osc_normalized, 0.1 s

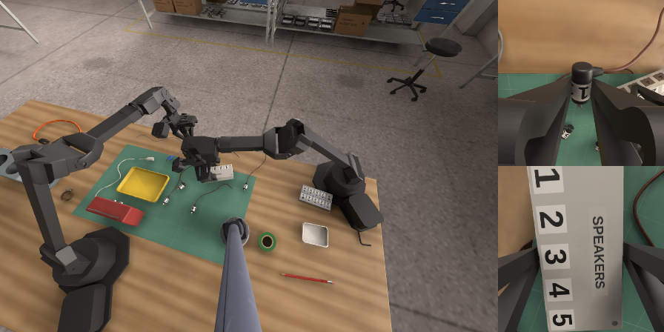R 253 20 26, -4 -23 -97, -99 15 1, 61. L 395 83 97, -27 -14 -95, -46 -85 25, 14. Camera -97 -20 649, 47 -15 -87, -31 -95 0

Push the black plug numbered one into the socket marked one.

[0.000, 0.000, 0.000, 0.000, 0.000, 0.000, -1.00, 0.000, 0.000, 0.000, 0.000, 0.000, 0.000, 0.89]
